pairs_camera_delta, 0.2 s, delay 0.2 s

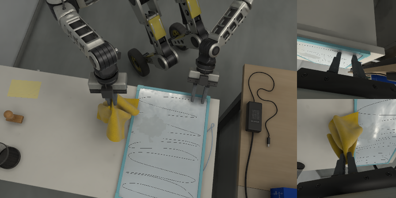R -120 7 883, 1 58 82, 100 1 -2, 8. L 196 2 1063, -13 90 43, 98 18 -7, 30. Camera 1017, -1 -35 -94

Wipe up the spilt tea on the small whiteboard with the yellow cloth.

R: position x=-97 y=-13 z=+18 rotation rx=+1.8 ry=+1.7 rz=+4.6 grip=-1 | L: position x=+0 y=+2 z=+7 rotation rx=+0.8 ry=+0.1 rz=-0.1
